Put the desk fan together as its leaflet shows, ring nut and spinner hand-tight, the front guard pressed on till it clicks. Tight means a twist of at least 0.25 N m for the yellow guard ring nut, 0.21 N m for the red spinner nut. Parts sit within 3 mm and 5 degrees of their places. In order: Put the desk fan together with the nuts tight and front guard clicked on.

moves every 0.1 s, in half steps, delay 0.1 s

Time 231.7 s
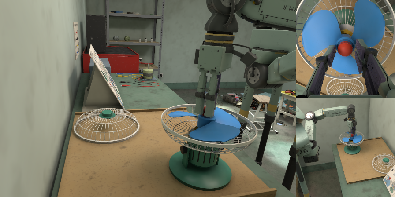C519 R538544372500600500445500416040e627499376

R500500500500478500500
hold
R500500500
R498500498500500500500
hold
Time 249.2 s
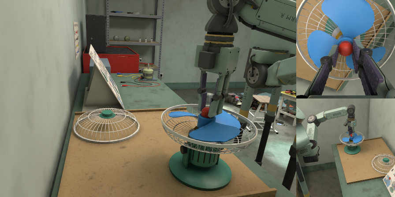C519 R538544372500600500559500419028e625510372

R500498500
hold
R500498500498502500513
hold
R500498500500502500500
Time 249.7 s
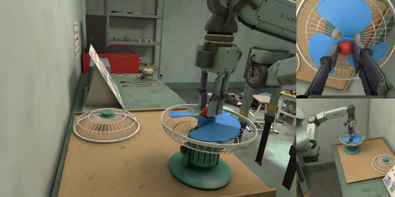C519 R538544372500600500554500416032e625510371

R500500500
R500498500500498500500
R498484502500488500500
R495468505500474502500
R481468518501462504500
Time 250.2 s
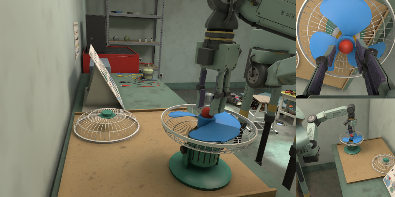C519 R538542372500600500559500419041e624509372

R461474534501452508513
R438488552502436512500e468464516
R421502568505420513500e458466516
R414514573507412515500e443498502
R412522575509410517500e431526492
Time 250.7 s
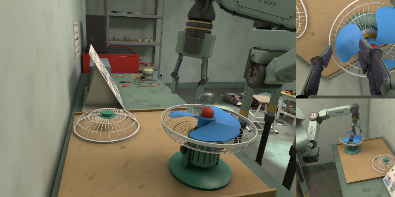C519 R523538385491600499594508466054e617501375

R412528575513410516500e429534493
R411530578515410517500e429528499
R410532576517410517500e432518507
R412536575519410517500e427526510
R412538573522410518500e427526514
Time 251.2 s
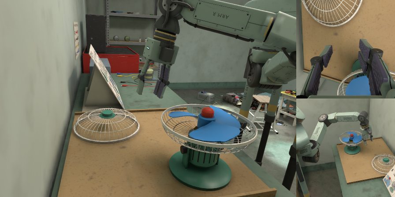C519 R499546405477597499585520549054e598506375

R414540573526412518500
R412542573528412519500
R415542569528414519500
R425542559528424517500
R438540548525438514500
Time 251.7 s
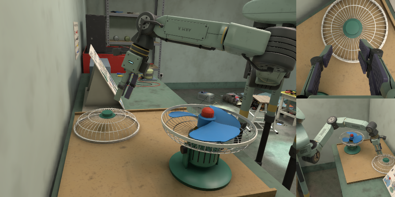C519 R476557424464593498519510598054e579509381

R460532528516462509500
R480522512507484505500
R492512501503496504500
hold
hold
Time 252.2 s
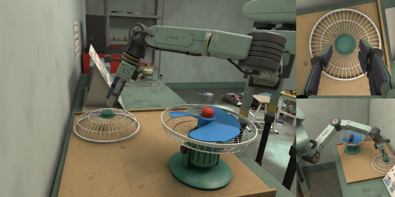C519 R468563429459591498494500600054e571512385

hold
R492522499
R486544499
R484546499
R486534499
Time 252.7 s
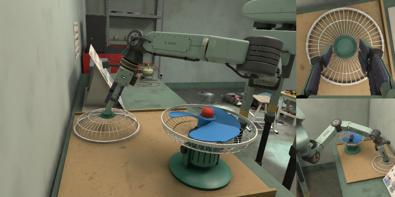C519 R466569429459591498494500600054e570515385

R492518499
R496508501
R498504500
hold
hold
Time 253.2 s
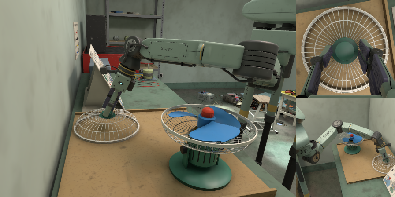C519 R465573429459591498494500600054e568517385

R502498500500500500472
hold
R500500500
hold
hold
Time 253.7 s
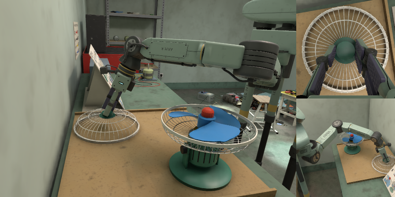C519 R465572429459591498494500600039e568517385

hold
hold
hold
hold
hold
R500480500500498500500
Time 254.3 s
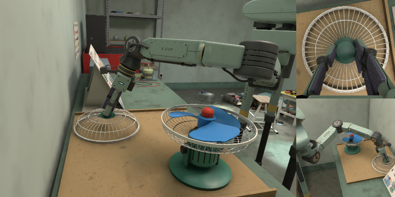C519 R465572429459591498494500600038e568517385

R502454498500494498500
R512422488500488498500
R524400475500482498500e521458502
R539394458502478498500e529474491
R551400448502476498500e537482483
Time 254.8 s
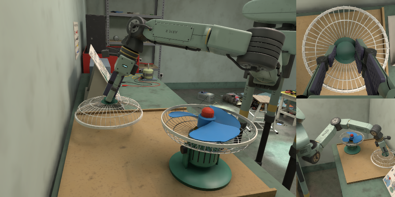C519 R468555425461592494484500599038e570510386

R564412437500476498500e544494475
R571420434500476498500e552488476
R578430427500476498500
R581436424500476498500
R585444423500474498500
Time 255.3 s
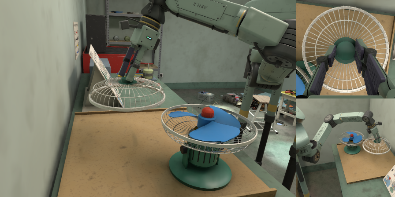C519 R487533408464592486463500593038e584506380

R588454425500476498500
R591462422498476498500
R593466422498476500500
R596476425498476500500e589504487
R602488424498476500500
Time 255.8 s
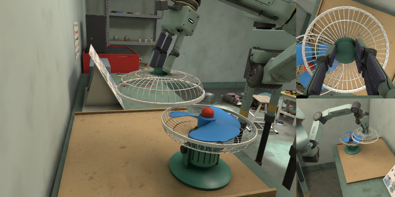C519 R511521388468592477443500582038e608501376

R603506428498476500500
R597522441498476500500e600514500
R581542463500480500500e586514504
R560552483500484500500
R531544494500490500500
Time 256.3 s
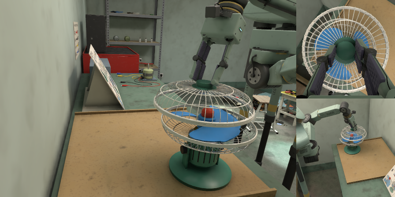C519 R536527373472591470428500569038e634505375

R514528499
R504512501
hold
hold
R500504498
R502508498498500500500
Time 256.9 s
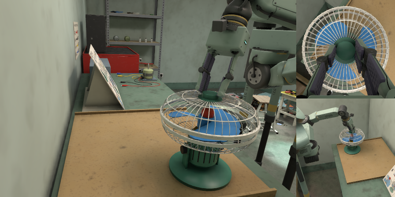C519 R539532373473591469425500567038e639508374

R502508498
R502508500
R500510500
R500512500
R500512500
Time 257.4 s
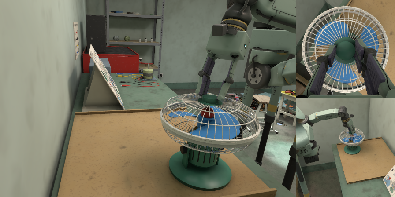C519 R539535372473591469425501567038e640509374

R500514498
R497518496
R497522496
R497526496
R497528494
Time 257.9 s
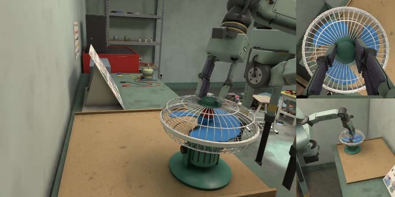C519 R539536372472591468425500567038e640510374

hold
R497526494
R497518496
R497510496
R500502498
R500494500
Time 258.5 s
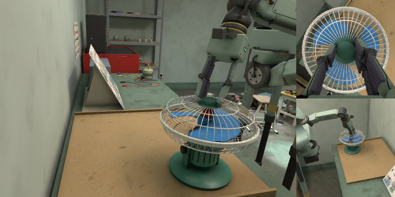C519 R539536373472591469425500567038e640510374

R500492500
hold
hold
R500494500498500500515
hold
hold
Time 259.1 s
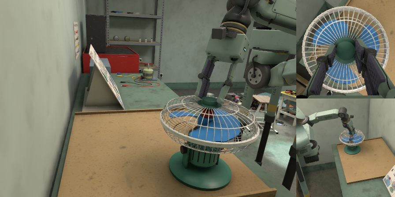C519 R539536372473591469425500567039e640510374

hold
hold
hold
R505490503
R508474509
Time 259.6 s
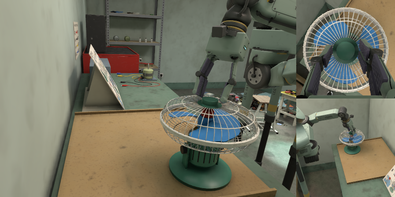C519 R539536372473591468425501567054e640509374

R513452514
R518432521
R523422524
R521420525
R516438519e492478510
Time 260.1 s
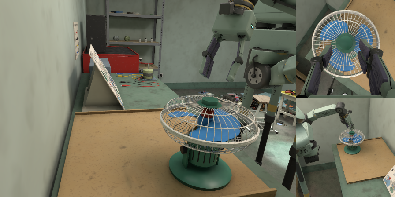C519 R543521377472591468426501567054e641502377

R510460512e487496498
R505482505e489502496
Re493502497
R500500500
hold
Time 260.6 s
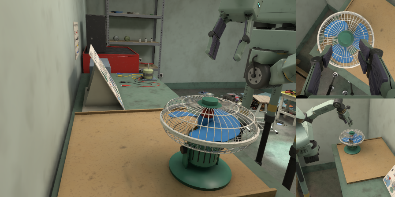C519 R546511380473591468426501567054e639500378

hold
hold
hold
hold
hold
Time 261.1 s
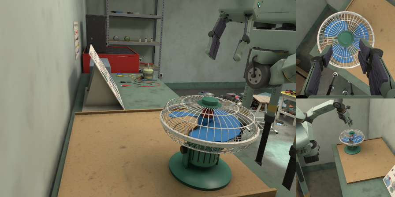C519 R546511380473591468426501567054e639500378

hold
hold
hold
hold
hold
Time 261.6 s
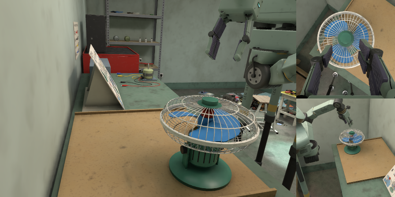C519 R546511380473591468425501567054e639500378

done
